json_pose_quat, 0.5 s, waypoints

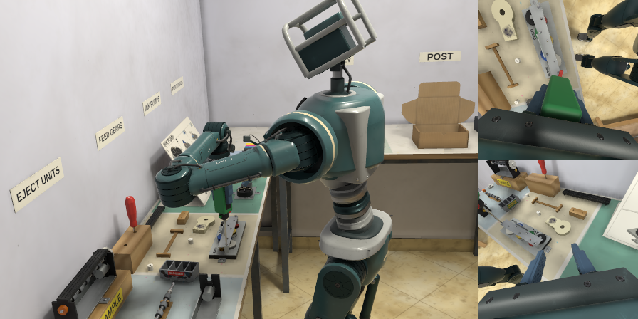R 448 -141 133, 33 69 -64, 90 -43 0, 51. L 334 154 201, -1 -2 -100, -99 12 0, 42. Base. Camera -424 1265 780, 50 -80 -32, -86 -51 -6
{"right": {"position": [0.448, -0.141, 0.133], "rotation": [0.225, -0.765, -0.486, -0.357], "gripper": 0.051}, "left": {"position": [0.334, 0.154, 0.201], "rotation": [0.008, 0.664, -0.748, 0.005], "gripper": 0.042}, "base": [0.000, 0.000, 0.000]}

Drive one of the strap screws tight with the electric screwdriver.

{"right": {"position": [0.448, -0.140, 0.133]}, "left": {"position": [0.334, 0.154, 0.196], "rotation": [0.003, 0.661, -0.750, 0.011], "gripper": 0.032}}
